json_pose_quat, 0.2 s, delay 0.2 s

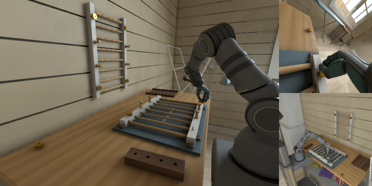R 247 -409 59, 5 3 -100, -78 -62 -6, 0, tips 26 41 98, 20 47 104, 6 50 104. Base. Camera 216 474 309, 45 -86 -24, -89 -46 0
{"arm": {"position": [0.247, -0.409, 0.059], "rotation": [0.023, -0.900, 0.435, -0.017], "gripper": 0.000, "thumb": [0.026, 0.041, 0.098], "index": [0.020, 0.047, 0.104], "middle": [0.006, 0.050, 0.104]}, "base": [0.000, 0.000, 0.000]}

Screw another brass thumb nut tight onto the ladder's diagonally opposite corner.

{"arm": {"position": [0.248, -0.406, 0.060], "rotation": [0.026, -0.900, 0.435, -0.017], "gripper": 0.018, "thumb": [0.016, 0.022, 0.104], "index": [0.020, 0.058, 0.105], "middle": [0.005, 0.059, 0.105]}}
